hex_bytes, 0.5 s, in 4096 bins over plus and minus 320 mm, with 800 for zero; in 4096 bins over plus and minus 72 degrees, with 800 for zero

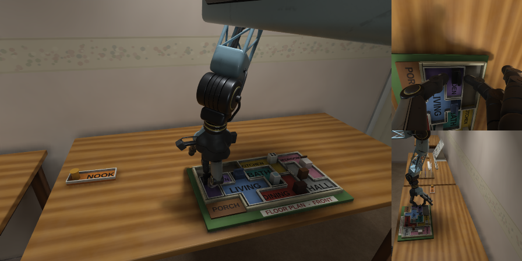R 45 437 544, -4 99 16, -24 -17 96, 34, tips 0 -31 175, 30 106 171, 0 27 178, -30 105 171. Camera 491, 1 47 88, 100 -1 0

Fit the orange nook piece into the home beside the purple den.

9AD8C96AD8138286D3A9C8007FB8078008487C680080A80180083E7D0
